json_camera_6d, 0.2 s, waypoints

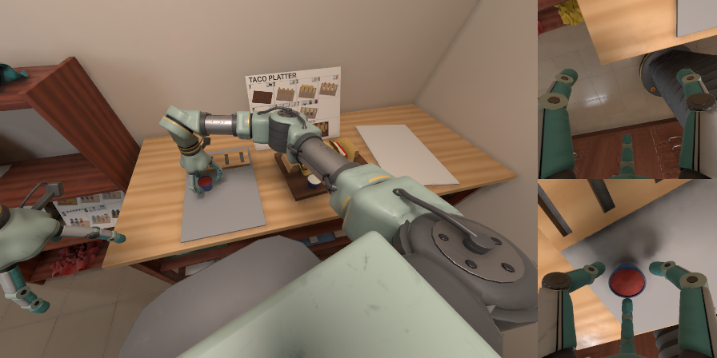R -233 8 652, 0 64 77, 74 52 -43, 71, tips 0 -44 146, 38 22 147, -37 21 146. L -399 160 366, 0 64 77, 88 -37 31, 142, tips 0 82 147, 71 -41 147, -71 -41 147. Base. Head -29 50. Camera 554, 0 -64 -77
{"right": {"position": [-0.233, 0.008, 0.652], "rotation": [0.675, -0.567, 0.471, 0.737, 0.521, -0.430], "gripper": 0.071, "thumb": [0.000, -0.044, 0.146], "index": [0.038, 0.022, 0.147], "middle": [-0.037, 0.021, 0.146]}, "left": {"position": [-0.399, 0.160, 0.366], "rotation": [-0.483, -0.676, 0.557, 0.875, -0.372, 0.308], "gripper": 0.142, "thumb": [0.000, 0.082, 0.147], "index": [0.071, -0.041, 0.147], "middle": [-0.071, -0.041, 0.147]}, "base": [0.000, 0.000, 0.000], "head": [-0.502, 0.878]}

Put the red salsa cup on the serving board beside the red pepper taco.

{"right": {"position": [-0.232, 0.011, 0.655], "rotation": [0.676, -0.568, 0.470, 0.737, 0.522, -0.429], "gripper": 0.052, "thumb": [0.000, -0.032, 0.146], "index": [0.028, 0.016, 0.147], "middle": [-0.027, 0.015, 0.146]}, "left": {"position": [-0.399, 0.160, 0.366], "rotation": [-0.483, -0.676, 0.557, 0.876, -0.371, 0.309], "gripper": 0.142, "thumb": [0.000, 0.082, 0.147], "index": [0.071, -0.041, 0.147], "middle": [-0.071, -0.041, 0.147]}, "base": [0.000, 0.000, 0.000], "head": [-0.502, 0.878]}
